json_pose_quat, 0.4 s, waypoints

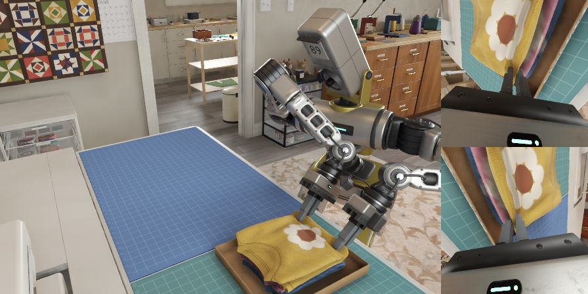R 408 49 828, 63 -18 -76, 68 -34 65, 7. L 457 172 830, 58 -31 -76, -72 24 -65, 8. Base. Camera 1126 374 1395, -69 -59 -42, -63 77 -3
{"right": {"position": [0.408, 0.049, 0.828], "rotation": [0.264, 0.787, 0.510, 0.228], "gripper": 0.007}, "left": {"position": [0.457, 0.172, 0.830], "rotation": [0.160, -0.534, 0.770, -0.311], "gripper": 0.008}, "base": [0.000, 0.000, 0.000]}

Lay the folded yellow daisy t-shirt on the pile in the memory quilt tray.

{"right": {"position": [0.404, 0.049, 0.828], "rotation": [0.260, 0.789, 0.510, 0.224], "gripper": 0.004}, "left": {"position": [0.454, 0.173, 0.829], "rotation": [0.156, -0.536, 0.772, -0.305], "gripper": 0.005}}
